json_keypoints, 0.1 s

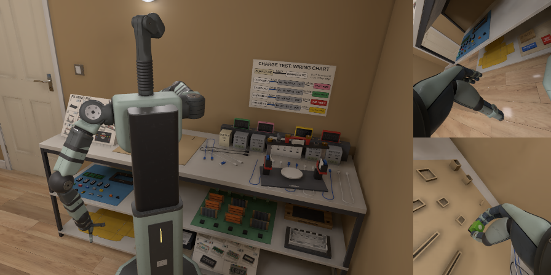R 615 -157 864, 1 1 -100, 79 -61 1, 17, tips 13 25 104, 20 54 105, 5 54 105, -8 35 47. L 167 304 527, 1 -2 -100, -100 0 -1, 81, tips 13 10 103, 18 -89 104, 3 -90 105, -11 -90 102. Base. Camera -1144 177 1620, 86 -32 -40, -34 -94 3
{"right": {"points": [613.2, -157.4, 984.3, 599.9, -145.5, 864.2, 629.1, -168.0, 864.4], "thumb": [12.9, 25.0, 103.8], "index": [19.8, 54.5, 104.7], "middle": [5.2, 54.4, 104.5], "ring": [-8.2, 34.7, 47.3]}, "left": {"points": [165.8, 306.0, 647.2, 116.9, 304.0, 526.6, 217.5, 303.7, 527.8], "thumb": [12.6, 10.3, 103.3], "index": [17.7, -89.0, 104.3], "middle": [3.4, -89.5, 105.3], "ring": [-10.5, -90.1, 102.1]}, "base": [0.0, 0.0, 0.000]}

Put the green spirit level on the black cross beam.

{"right": {"points": [600.8, -158.9, 990.8, 592.6, -151.4, 870.7, 610.4, -165.1, 870.8], "thumb": [14.9, 41.3, 98.3], "index": [18.7, 45.8, 101.9], "middle": [4.5, 45.8, 101.2], "ring": [-8.2, 35.2, 47.3]}, "left": {"points": [165.9, 306.0, 647.1, 117.1, 304.1, 526.5, 217.7, 303.8, 527.7]}}
